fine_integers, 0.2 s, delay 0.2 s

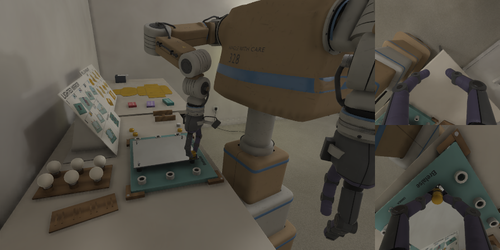R 255 -51 64, 2 -2 -100, 79 61 0, 21, tips 0 -19 146, 0 18 146. L 240 378 171, 0 0 -100, 79 61 0, 30, tips 0 24 146, 0 -23 147. Base. Camera 545 479 425, -41 -82 -39, -90 45 1
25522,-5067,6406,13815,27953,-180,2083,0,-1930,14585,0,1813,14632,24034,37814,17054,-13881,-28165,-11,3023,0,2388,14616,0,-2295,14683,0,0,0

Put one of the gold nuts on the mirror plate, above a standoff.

26316,-7047,8976,12494,28567,-156,3444,0,-2603,14599,0,2479,14642,24028,37866,17042,-13881,-28162,-26,2982,0,2391,14617,0,-2251,14659,2,20,4
